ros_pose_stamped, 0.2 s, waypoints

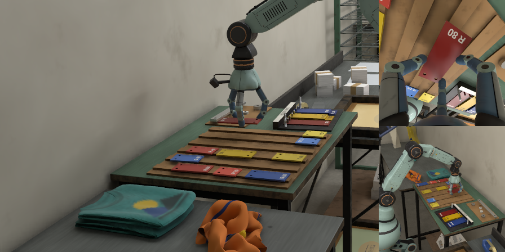R 505 22 67, 1 0 -100, 9 -100 0, 64, tips 0 -42 147, 34 20 146, -34 20 146. Base. Camera -177 1688 559, 45 -85 -27, -89 -45 -7
pose: {position: {x: 0.5050, y: 0.0218, z: 0.0672}, orientation: {x: -0.999, y: -0.045, z: -0.003, w: 0.002}}
gripper: {position: 0.0644}
thumb: {thumb_x: 0.0000, thumb_y: -0.0423, thumb_z: 0.1469}
index: {index_x: 0.0336, index_y: 0.0200, index_z: 0.1464}
middle: {middle_x: -0.0337, middle_y: 0.0200, middle_z: 0.1462}
base: {forward: 0.0000, left: 0.0000, turn_left: 0.000}

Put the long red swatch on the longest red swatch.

pose: {position: {x: 0.4948, y: 0.0041, z: 0.0824}, orientation: {x: -0.979, y: -0.202, z: 0.000, w: 0.001}}
gripper: {position: 0.0493}
thumb: {thumb_x: 0.0000, thumb_y: -0.0364, thumb_z: 0.1461}
index: {index_x: 0.0305, index_y: 0.0172, index_z: 0.1455}
middle: {middle_x: -0.0306, middle_y: 0.0172, middle_z: 0.1453}
base: {forward: -0.0001, left: -0.0002, turn_left: 0.000}
